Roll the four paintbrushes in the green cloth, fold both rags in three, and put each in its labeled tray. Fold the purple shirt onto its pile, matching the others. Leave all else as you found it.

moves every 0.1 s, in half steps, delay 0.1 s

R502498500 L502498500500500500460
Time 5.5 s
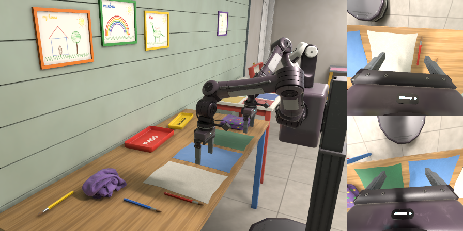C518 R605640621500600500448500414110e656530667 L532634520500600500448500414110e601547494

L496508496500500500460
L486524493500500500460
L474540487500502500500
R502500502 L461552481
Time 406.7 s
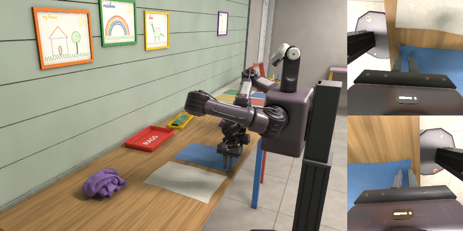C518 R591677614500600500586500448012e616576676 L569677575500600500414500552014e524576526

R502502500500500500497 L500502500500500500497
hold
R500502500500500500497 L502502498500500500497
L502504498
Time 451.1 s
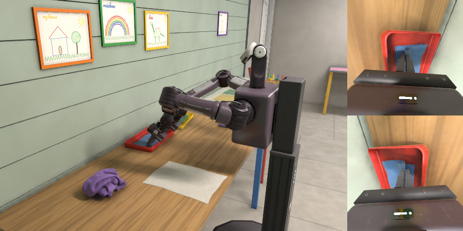C518 R482673686448582523575557466002e581581694 L462672642448582524426442534002e497579560

hold
R500498498 L500498500
R496498498502500502500
L500498500
hold
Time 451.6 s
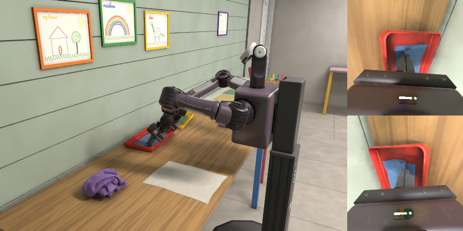C518 R481673686448582524574557466002e580581694 L461672643448582523426443534002e497579560

hold
hold
R506496498 L504496498
R508496498500500502500 L508496496502500502500
R508496496 L508496496
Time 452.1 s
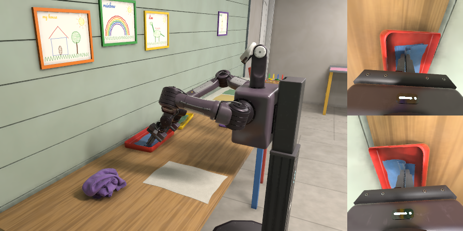C518 R482672686448582524574558466002e580581694 L462672643447582524426442534002e497579560

R508496496502500502500 L508496496500500502500
L506496496500500502500
hold
hold
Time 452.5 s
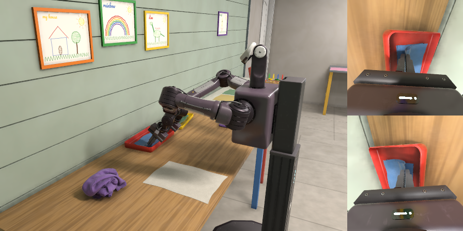C518 R483672685447581525574559466002e581581695 L463672642446581524426441534002e497579560

hold
hold
R504496498500500500514e496496496 L502496498500500500514
R506494498 L504494498
R504492498 L504494498
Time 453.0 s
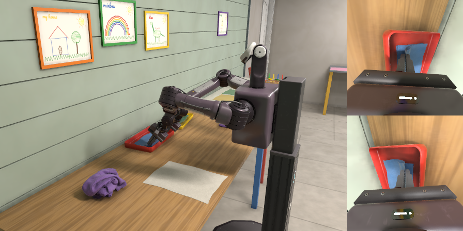C518 R483672686447581525574559466002e581580695 L463672642447581524426441534002e497578560

R504494498 L504494498
R504496498 L504496498
hold
hold
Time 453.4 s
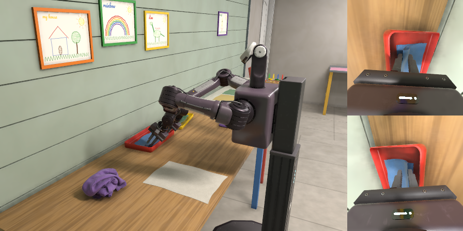C518 R483671685447581525574559466016e582579695 L463671642446581524426441534016e497578559

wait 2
R510488494 L510486496
R518474491 L518474491e504482496
R524462489498500498500 L524462487500500498500
R528456487496500494500 L527456485496500494500
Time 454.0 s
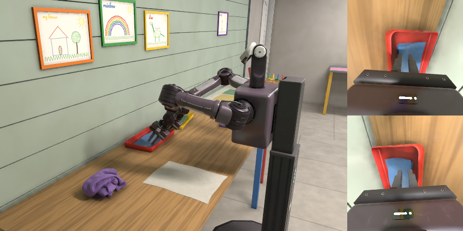C518 R486668684447581524574558466016e583578695 L466668641447581524426441534016e497576559

R529454485494500488500 L529454485494500488500
R529454485493500484500e506470494 L530456487493500484500
R527458485493500484500e502470490 L528460487493500484500
R524462487493500486500 L524462487493500486500
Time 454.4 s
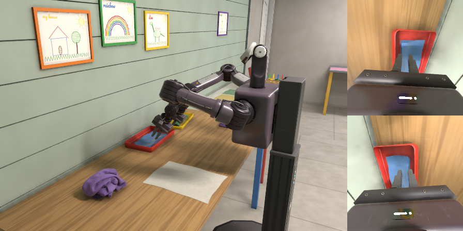C518 R492658681454587521579550464016e587572696 L472658638454587521421450536016e498570555

R520470489496500488500 L520470489494500488500
R516476493496500492500 L516476493496500492500
R510488496498500496500 L510488496498500496500
R504496498500500498500
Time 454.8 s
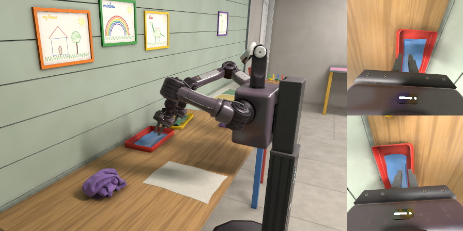C518 R496652680461590517582543462016e588567695 L476652636461590518418457538016e499567554

hold
hold
hold
B500506500
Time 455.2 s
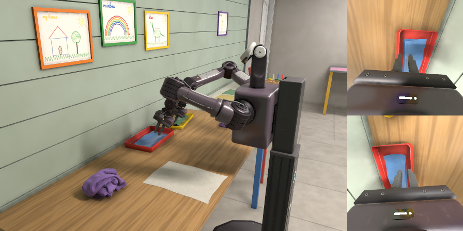C518 R496652680462591517582542462016e588567695 L476652636461591518418458538016e499567554

B500516500
B500528500
B499538501
B499547501
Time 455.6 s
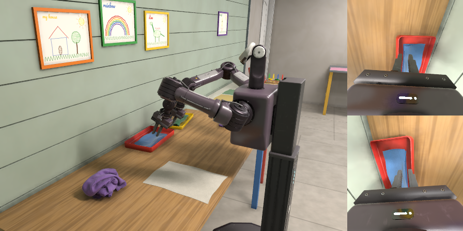C518 R492652673461591517582542462016e585567689 L472652629461591517418458538016e496567548

B499554501
B499559500
L502498500 B499562500
B500564501
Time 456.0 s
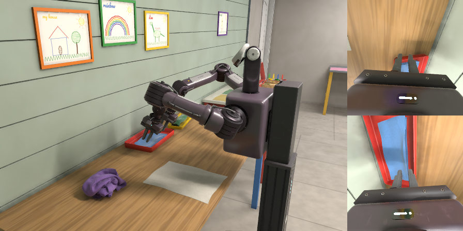C518 R479652651461591517582542463016e573567669 L459652607461591517418458538016e484567528

B499562501
B499559501
B499554501
B500547500
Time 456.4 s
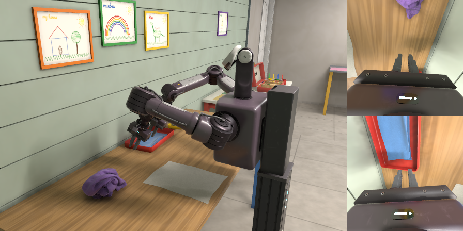C518 R465652627462591518583542463016e559567646 L445652583461591517417458537016e471567504

B500538500
B499528500
L504498504 B499517500
hold
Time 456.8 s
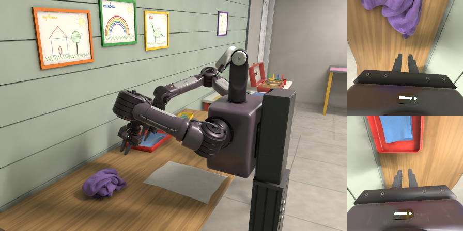C518 R457652614462591518583542463016e550567631 L437652570462591518417458537016e462567489

hold
hold
hold
hold
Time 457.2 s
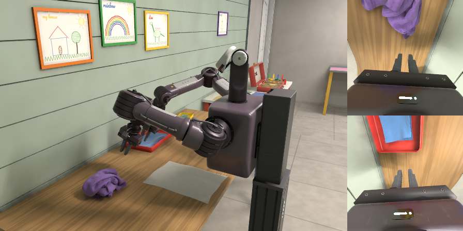C518 R457652614461591517583542463016e549567629 L437652571461591517418458537016e461567488

hold
hold
hold
R506500498500500500520 L506500498500500500520
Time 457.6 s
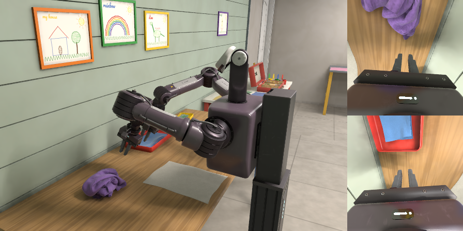C518 R457652613461591517583542463016e549567629 L437652570461591517417458537016e461567488

R523504485498502496500 L523504485498502496500
R547506468496502492500 L543508470496502490500
R570510453493504486500 L564510456493504486500
R584514447491506484500e510498506 L578514447491506484500e497498478
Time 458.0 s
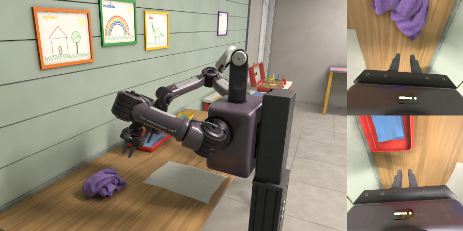C518 R464653609466593516584538461018e551567630 L443653566466593516416463539035e461567485

R590518443489506482500e510498506 L582516445491504484500e505482482
R590518443489504482500e508502506 L584518445491504482500e507482484
R588516443491504482500e506502504 L584518445489506482500
R590516443491506482500e504504504 L584518445489506480500
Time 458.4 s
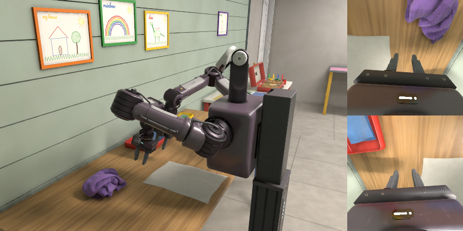C518 R483657597478597510586524455036e554567632 L462657554478597511414476545036e461564480

R590516443489506480500e502508504 L584516443489506480500
R588516443489506482500e502496498 L582516445489506482500
R582516447491504484500e500484492 L576514449491504484500
R574512453493504484500e496492494 L568512455493504486500
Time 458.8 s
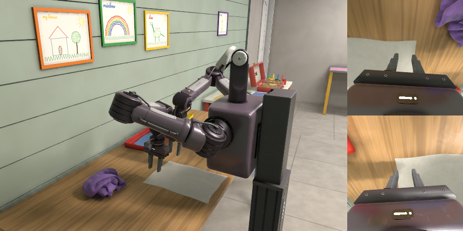C518 R503661585491600504586510450036e555566633 L480661542492600504414491550036e460565476

R561510462493504486500e496504500 L555510464494504488500
R543508470494502490500e498506502 L539508473494502490500
R523504485 L521504485
hold
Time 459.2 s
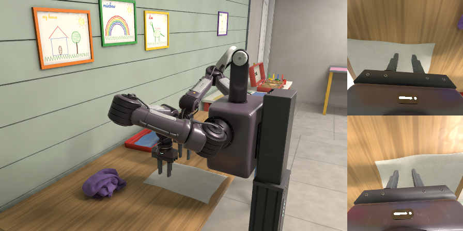C518 R514663578500600500586500448036e555566632 L490663535499600500414500552036e460567474

R502498498
hold
R502502498 L502502500
R502516500 L504516500
R504532502 L504530502
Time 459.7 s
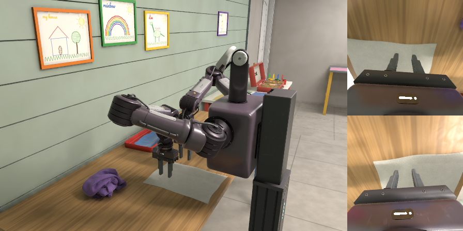C518 R514664577500600500586500448036e555566632 L490664535500600500414500552036e460568474

R504538504 L504538502
R502538504 L504538502
R502538502 L504538502
R504534502 L504536502
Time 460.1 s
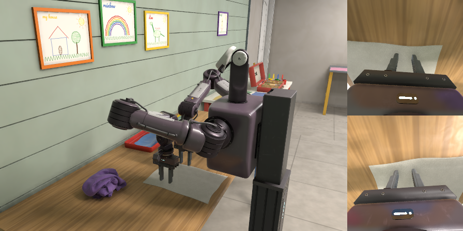C518 R515672578500600500586500448036e553570633 L491672536500600500414500552036e458572478

R504520500 L504520500
R502506500
hold
hold
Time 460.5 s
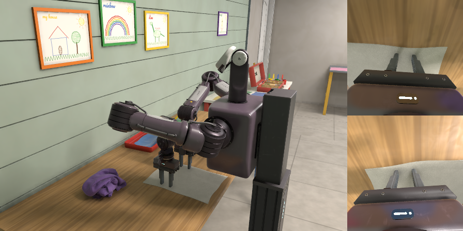C518 R515676579500600500586500449036e551573633 L491676536500600500414500552036e457575480

L502500500
R502502500 L502502500
R502504500 L502504500
R502506498 L500504500
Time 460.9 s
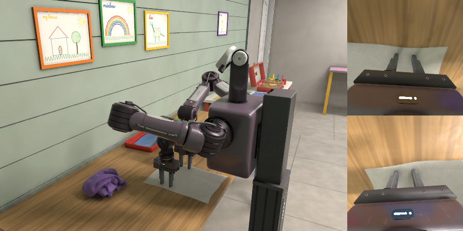C518 R515676579500600500586500448036e551574633 L491677536500600500414500552036e457575480

L500506500
hold
hold
hold
R502504500500500500497 L500504500502500500497
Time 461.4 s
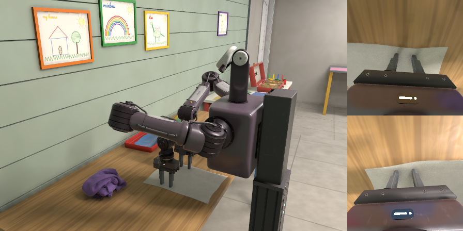C518 R515677579500600500586500448036e551574633 L491677536500600500414500552036e457575480

L500504500502500500508
L500504498500500500500
R502506500500500500508
R502506498500500500497
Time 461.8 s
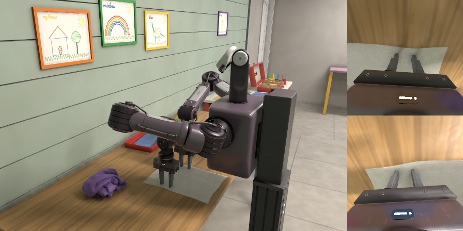C518 R515677579500600500586500448033e551574633 L491677536500600500414500552034e457576479

R502504498 L502504500500500500497
hold
hold
L502504498500500500508
R502506500500500500497 L502504498500500500497
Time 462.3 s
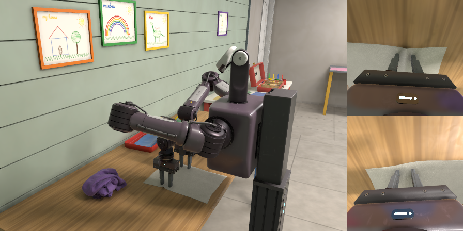C518 R515677579500600500586500448031e551574633 L491677536500600500414500552031e457575480

hold
R502504500500500500497
L502504498500500500508
R502506500500500500497 L502504500500500500497
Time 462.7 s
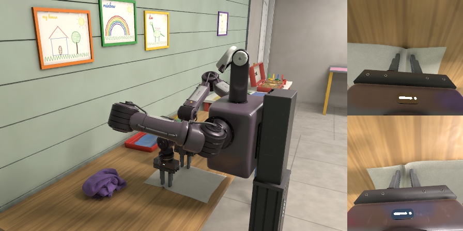C518 R515677579500600500586500448026e551574633 L491677536500600500414500552029e457575480

hold
R502506498500500500497
R502504498 L502506498500500500508
R502504500498500500497 L500506498500500500497
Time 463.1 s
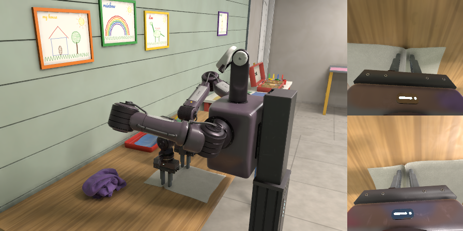C518 R515677579500600501586501448020e551574633 L491677536500600500414500552026e457575480

R502506500
R502506500500500500497 L502504498
L502504498500500500508
R502504498500500500497
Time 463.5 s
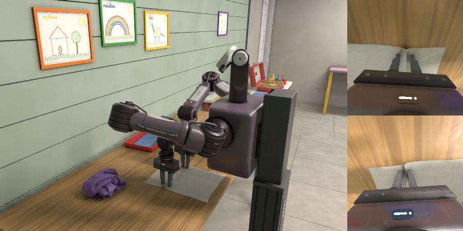C518 R515677579500600500586500448015e551574633 L491677536500600500414500552027e457576480

L500506498500500500497
R502504500500500500497
hold
R502506498500500498497 L502506498
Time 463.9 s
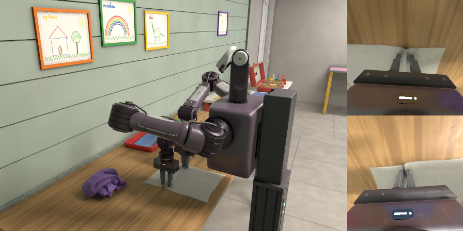C518 R515677579499600500586501448008e551574633 L491677536500600500414500552024e457576480

hold
R502504500 L502506498500500500497
hold
L500506498500500500497
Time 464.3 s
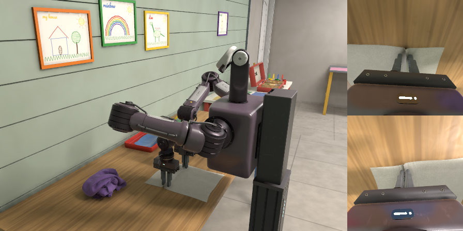C518 R515676579500600500586500448003e551574633 L491677536500600500414500551018e457576480

hold
L500504498500500500497
hold
L502506498500500500497
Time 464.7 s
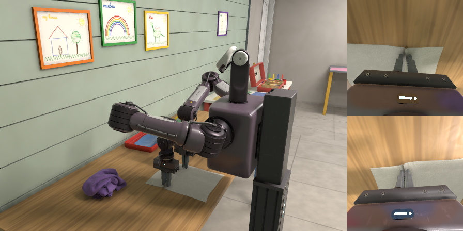C518 R515677579500600500586500448003e551574633 L491677536500600500414500552012e457576480

hold
L502506498500500500497
hold
L502504498
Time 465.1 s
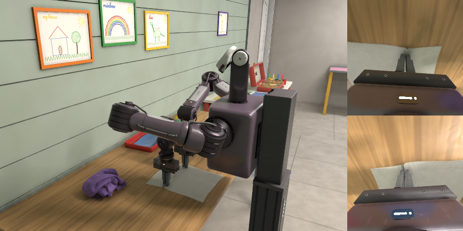C518 R515677579500600500586500448003e551574633 L491677536500600500414500551003e457576480

hold
hold
L502506498
hold
hold
hold
R502506500
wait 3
R500486500500500502500 L500486498502500500500
R498464502502498504500 L498464500502498502500
R498440502504496508500 L496442502504496506495
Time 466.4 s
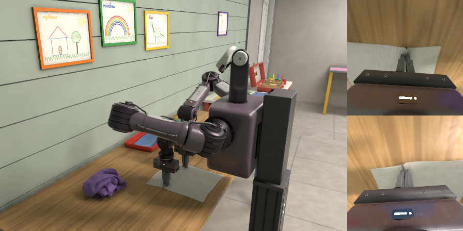C518 R515675579500600500586500448002e552573633 L491676536500600500414500552002e457575479

R496428502504496508500 L496430502504496508500e513456482
R488426506504496508500 L490426506504496508500e521438483
R481428515504496510500 L482428511504498510500e523438483
R473430519506498510500e530456491 L477432517506498510500e521454485
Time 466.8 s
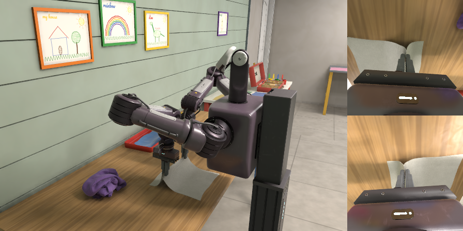C518 R513661580494600503587507451002e557566633 L489661537495600503413494549002e461565475

R469434523506498510500e527446481 L473436519506498510500e525454485
R465434523506498510500e527454483 L469436519504496510500e530448489
R465434523506498510500e524466487 L469434521504496512500e528456491
R465436525506498510500e523462483 L467436523506498512500e526464491
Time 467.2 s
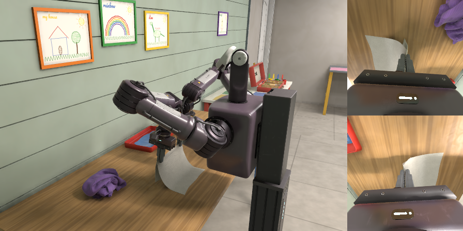C518 R506646585486599507587516453002e564555631 L483647541487599507413485547002e467554471

R463438527506498512500e523462481 L465438523506498512500e532458493
R457444528506498510500e513474486 L461442525504498510500e528464499
R453450532504498508500e504486490 L457448530504498508500e518478507
R449456536504498506500e498490492 L451454532504496508500e513486514
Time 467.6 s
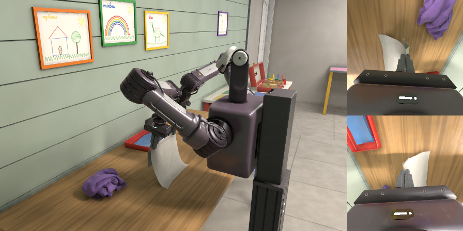C518 R497633590478597511586525456002e569548627 L475633547479597511414476545002e473545470

R445458538504498506500e492492490 L447458534504496508500e509488518
R447460538504498508500e488494490 L447460536502498508500
R447460538504498508500e488492488 L449460536502498508500
R447460536504498508500 L451460534504498508500
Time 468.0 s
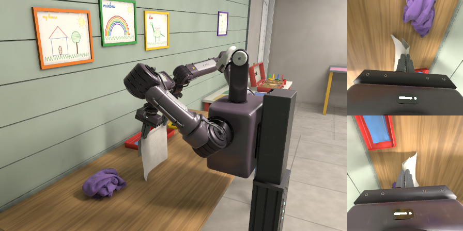C518 R485623599473595513586530458002e568546625 L463624555474596513414471542002e475542473

R447460536504498508500 L449458534504498508500
R451464534504498506500 L453462532504498508500
R457468530504498506500 L459468528502498508500
R467474523 L467474521502498506500
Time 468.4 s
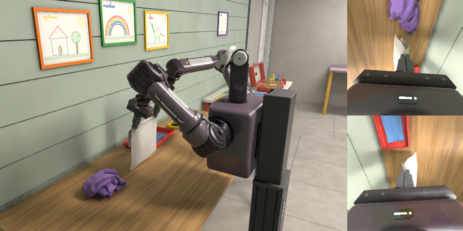C518 R473615607468594514585535460002e565545622 L452615562469594515415466540002e477541478

R477478517502498504500 L477480515502498504500
R488488508 L488488506
hold
hold
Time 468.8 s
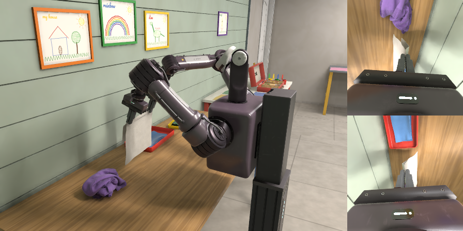C518 R467611611466593515584537462002e563544621 L447611566467593515415463539002e478540481

hold
hold
R502498500
B500496500
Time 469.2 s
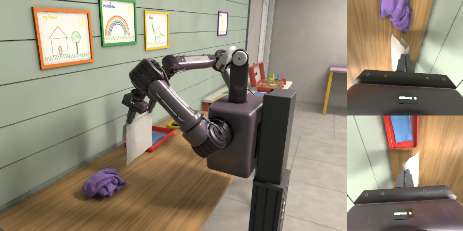C518 R467611611466593515584537462002e563544621 L447611566467593516416463539002e478540481

B500487500
B500476500
L506498506 B500466500
B501457499
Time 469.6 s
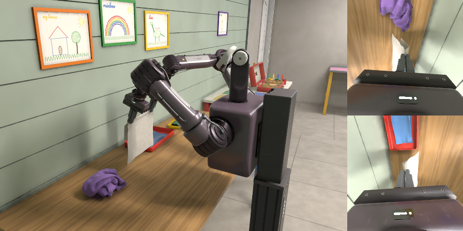C518 R469610614466593516585537462002e565544625 L449611569467593516415463538002e481540486

B501449499
B501444500
B500441500
B500439499
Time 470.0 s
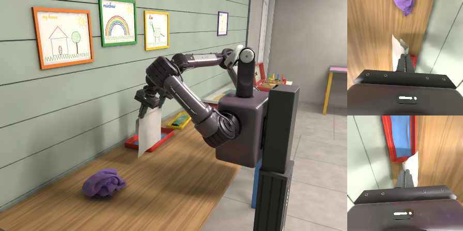C518 R481611634466593515584537461002e577544644 L460611590467593516416463539002e492540505

B500439499
B501441500
B501445500
B501450499
